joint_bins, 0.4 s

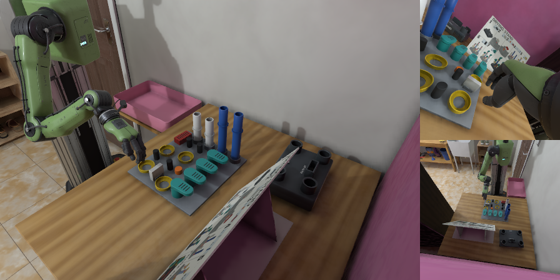R joints 7 28 120 -77 28, 534 -333 89, 28 -20 -94, 89 -31 33, 27, tips 15 26 125, 24 68 125, 6 67 125, -10 40 67. Torso joints 654. Base. Camera 984 -853 662, -28 74 -61, 94 35 0

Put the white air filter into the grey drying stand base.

166 108 100 99 99 72 128 128 128 128 128 128 128 128 128 128 128 128 128 128 128 128
